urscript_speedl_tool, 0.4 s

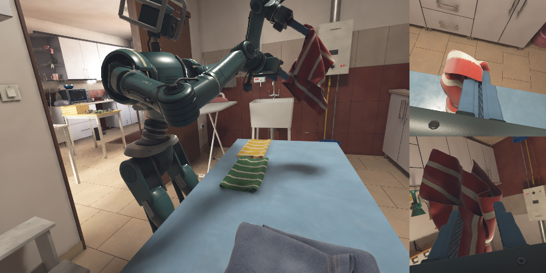R 282 1 789, 76 38 53, -57 -1 82, 40. L 387 -156 829, 72 62 -32, -41 1 -91, 2. Base. Camera 1172, -2 25 97, 100 8 0

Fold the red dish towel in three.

speedl(in_tool([-0.008, -0.026, 0.020, -0.25, -0.03, -0.10]), a=5) # right
rq_move(163) # right
speedl(in_tool([0.000, 0.000, 0.000, 0.00, 0.00, 0.00]), a=5) # left
rq_move(254) # left
set_base([0.000, 0.000, 0.000])
